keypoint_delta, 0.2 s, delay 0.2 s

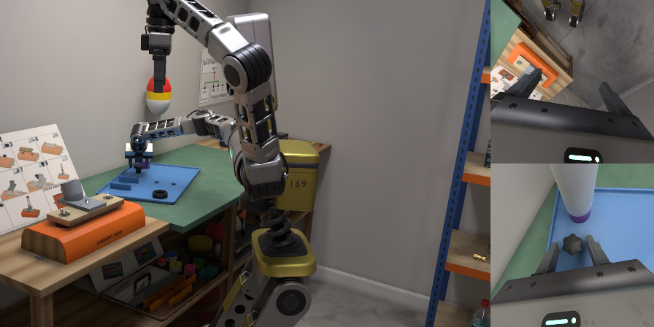R -404 652 2142, -12 79 60, 98 0 20, 52. L -192 182 1270, 0 100 0, 10 0 -100, 110. Base. Camera 696, 2 28 96, 100 -7 0

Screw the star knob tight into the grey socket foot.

R500506501500500501500500501 L500500500 B500500500
